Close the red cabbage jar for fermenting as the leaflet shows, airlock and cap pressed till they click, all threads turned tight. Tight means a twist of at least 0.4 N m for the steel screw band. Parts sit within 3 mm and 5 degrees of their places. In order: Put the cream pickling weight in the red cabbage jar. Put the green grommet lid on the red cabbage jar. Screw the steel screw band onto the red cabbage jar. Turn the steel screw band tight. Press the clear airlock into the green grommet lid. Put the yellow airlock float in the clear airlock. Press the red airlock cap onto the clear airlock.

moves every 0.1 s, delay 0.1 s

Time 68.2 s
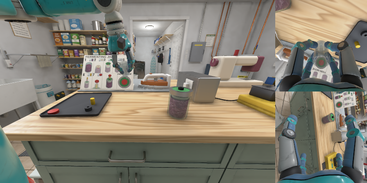C520 R597485243446554564567481572126t500427623i572500623m500572623r428500623e620507158 L490510350515595527454531417027t500520622i520500622m500480623r479500623e410462335 E540519

L553483496499501496500
L552484496497501499500
L554485497495501502500
L554486498493500505500
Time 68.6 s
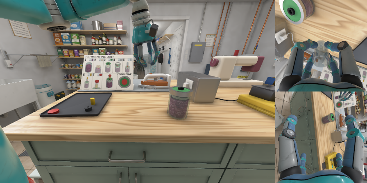C520 R597484243446554564567481572126t500427623i572500623m500572623r428500623e620507158 L513503349520595524454530416027t500520622i520500622m500480623r479500623e432465342 E540519

L555488498492500507500
L552497498490500509500
L547507498489500510500t500475485i468500478m499536475r534500476
L530516499491500508500t500473482i464500474m499539471r537500472
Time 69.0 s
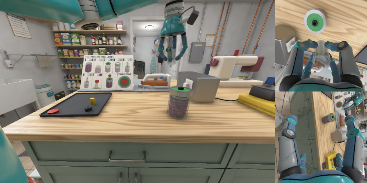C520 R597485243446554564567481572126t500427623i572500623m500572623r428500623e620507158 L536500348510599511452514414027t500520622i520500622m500480623r479500623e461464341 E540519

L513521500494500506500t500470479i462500469m499541466r540500467
L502514500t500469478i460500467m499543464r541500465
L499504500
L499499499500500500500r541500466
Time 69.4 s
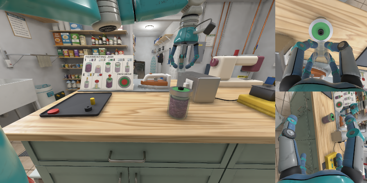C520 R597485243446554564567481572126t500427623i572500623m500572623r428500623e620507158 L545507347500600500451500413026t500519622i519500622m500480623r480500622e475467336 E540519

hold
hold
L501507494
L503516488
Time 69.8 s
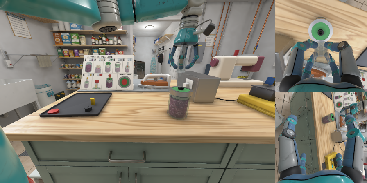C520 R597485243446554564567481572126t500427623i572500623m500572623r428500623e620507158 L545508347500600500451500413026t500519622i519500622m500480623r480500622e475467337 E540519

L503520489
L501518494
L500517497
L500515498
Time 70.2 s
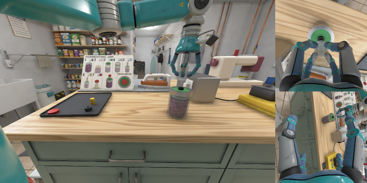C520 R597485243446554564567481572126t500427623i572500623m500572623r428500623e620507158 L546516344500600500451500413026t500519622i519500622m500480623r480500622e475471337 E540519

L499514499
L499512499
L499507499
hold
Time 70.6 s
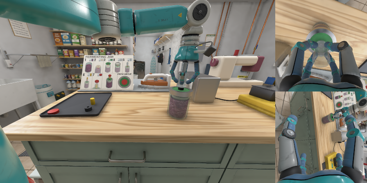C520 R597485243446554564567481572126t500427623i572500623m500572623r428500623e620507158 L546522343500600500451500413026t500519622i519500622m500480623r480500622e475475337 E540519

hold
hold
L499504499
L499506499
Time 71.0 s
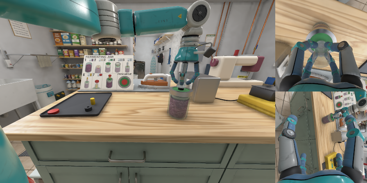C520 R597485243446554564567481572126t500427623i572500623m500572623r428500623e620507158 L546522344500600500451500413026t500519622i519500622m500480623r479500622e475475337 E540519

L499508499
L500510500
L500510500
L499509499
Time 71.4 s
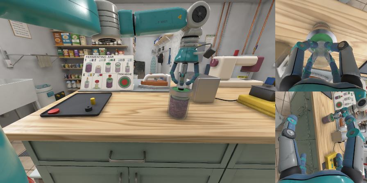C520 R597485243446554564567481572126t500427623i572500623m500572623r428500623e620507158 L546523344500600501451501413026t500519622i519500622m500480623r479500622e475475338 E540519

L499505499
L499500499
L499498499
L499496499
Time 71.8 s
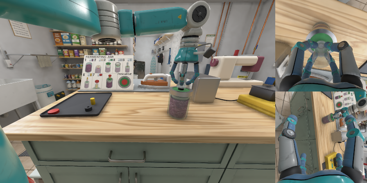C520 R597485243446554564567481572126t500427623i572500623m500572623r428500623e620507158 L546523344500600500451500413026t500519622i519500622m500480623r479500622e475475337 E540519

L499495499
hold
hold
L499497499t500483492i476500487m500526486r525500487
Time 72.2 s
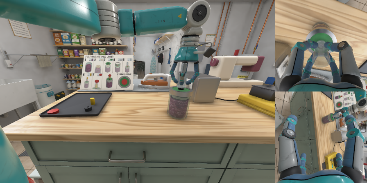C520 R597485243446554564567481572126t500427623i572500623m500572623r428500623e620507158 L546522343500600500451500413026t500519622i519500622m500480623r480500622e474474337 E540519

L499498499t500499500i499500500m500501500r501500500
Lt500501500i501500500m500499500r499500500
Lt500502500i502500500m500498500r498500500
Lt500503499i503500499m500497499r497500499
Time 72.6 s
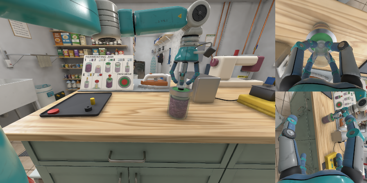C520 R597484243446554564567481572126t500427623i572500623m500572623r428500623e620507158 L546522344500600500451500413030t500521623i521500623m500478624r478500623e475474337 E540519

L499497499t500507499i506500499m500493499r494500499
L499484499t500508500i507500500m500493499r494500500
L499470499501499498500t500505501i506500501m500495500
L495459500505499495500t500502501
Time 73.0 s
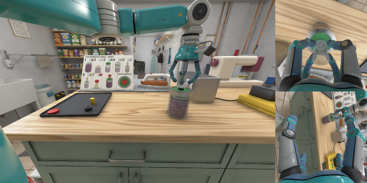C520 R597485243446554564567481572126t500427623i572500623m500572623r428500623e620507158 L546520343500600500451500413041t500527622i526500622m500472623r473500622e475473337 E540519

L488456501508499493500
L472467504510499491500
L456485508509498491500
L448499510508498492500
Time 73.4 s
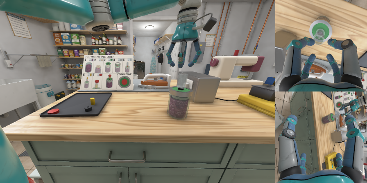C520 R597485243446554564567481572126t500427623i572500623m500572623r428500623e620507158 L541504345509599511453514413045t500529623i529500623m500470623r471500623e465465340 E540519

L447505510508499493500
L448507510507499494500
L448508510506498496500
L449509510504498500500
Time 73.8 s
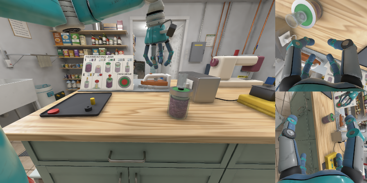C520 R597485243446554564567481572126t500427623i572500623m500572623r428500623e620507158 L519505349520595523457530415045t500529623i529500623m500470623r471500623e437466343 E540519

L450510510502498503500
L450510510501498504500
L449510510500498504500
L449511510500498503500
